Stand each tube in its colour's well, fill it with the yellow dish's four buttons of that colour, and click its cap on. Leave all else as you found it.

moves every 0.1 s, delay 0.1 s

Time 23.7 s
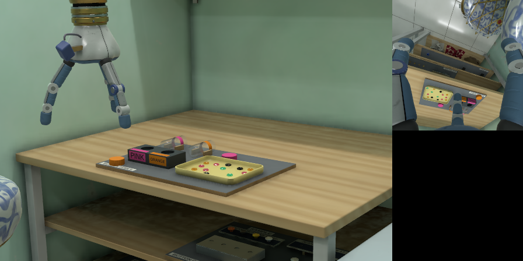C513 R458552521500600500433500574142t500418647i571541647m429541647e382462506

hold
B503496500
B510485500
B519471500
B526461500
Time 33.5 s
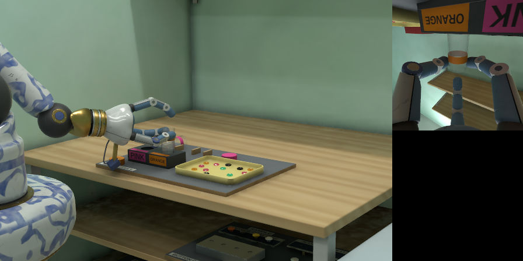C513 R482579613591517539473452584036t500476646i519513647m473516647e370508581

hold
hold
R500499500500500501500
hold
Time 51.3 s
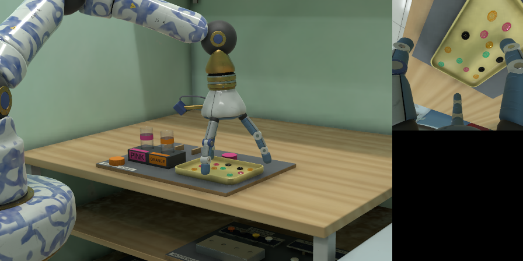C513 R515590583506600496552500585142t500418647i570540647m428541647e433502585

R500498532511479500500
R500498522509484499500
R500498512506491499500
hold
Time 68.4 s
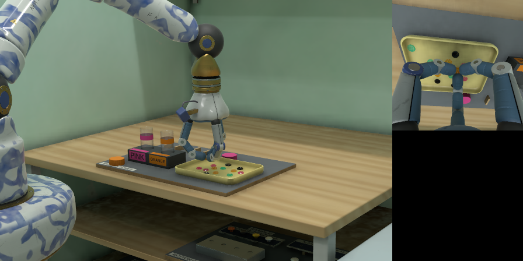C513 R504590591501600501456500590007t500488632i510506633m491506632e433492577

R466473535499505500500t500504497m505496496
R466476535500505500500t500505497i493496495m506496496
R467481534500506501500e474497501
R473493527500505501500e480503505
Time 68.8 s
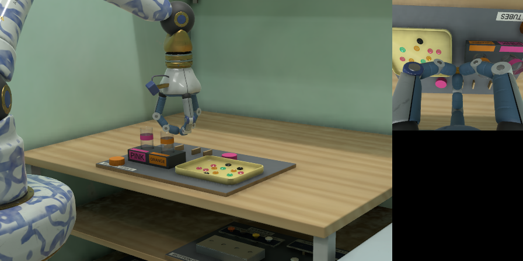C513 R489579606502600500463500593006t500489633i510506633m490505632e419487577

R482505519500504501500i493495495
R492506509t500505496
R497502503
R500500500
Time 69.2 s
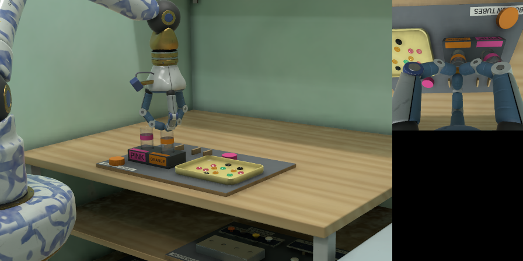C513 R483580612501600500467500594006t500489633i510505632m490505632e413489579

hold
R501500500500501500500t500504497i494497496m505497496
R500500499500506500500t500501499i498499499m502499499
R500500499500511500500t500499500i500501500m500501500
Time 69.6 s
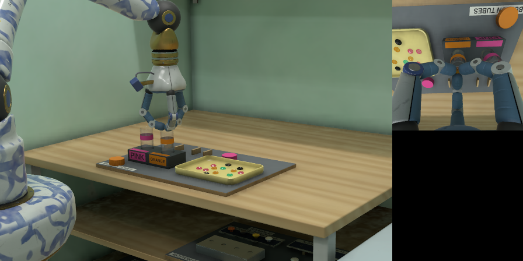C513 R483580613501600500469500595006t500489632i510505632m490505633e413489579

R500499500500513500500t500498500i501501500m499501500
R500499500500513500500t500498500i502501500m498501500
R500500500500514500500t500497500i503502500m497502500
R503500498500514500500t500496500i504502500m496503500
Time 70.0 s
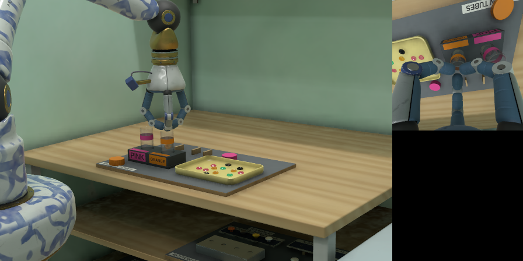C513 R482580612501600500487500599010t500487632i512506633m489506633e412489580

R515498491500516500500i503502500m497502500e505506505
R530498482500520500500e516508506
R543508474500525500500e528514507
R551519469500528500500i500501500e538520508
